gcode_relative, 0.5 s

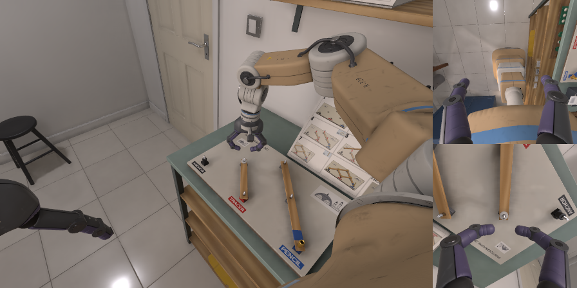R 435 -489 102, 1 0 -100, 71 70 1, 32, tips 0 -25 130, 0 24 130. L 283 48 351, -1 0 -100, 0 -100 0, 126, tips 0 75 146, 0 -74 147. Base. Head -40 42. Camera 82 -57 634, 57 -48 -67, -64 -77 0

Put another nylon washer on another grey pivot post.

T1 G91 G1 X-90.9 Y50.1 Z30.6 A0.0 B0.0 C0.0 S32.4
T2 G91 G1 X-0.4 Y0.1 Z0.1
